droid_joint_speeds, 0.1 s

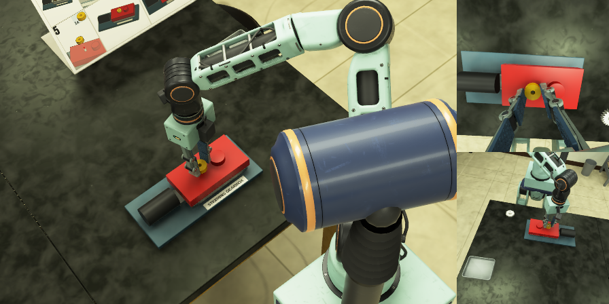R joints 45 50 82 114 -54 69 -142, 445 99 99, 0 0 -100, 36 -93 0, 31. Torso joints 397. Base. Camera -291 432 1295, 49 -27 -83, -59 -80 -9

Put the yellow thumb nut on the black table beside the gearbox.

[0.01, 0.15, 0.11, 0.01, -0.12, 0.11, -0.83, 1.00, 0.003, 0.000, 0.000, 0.00]
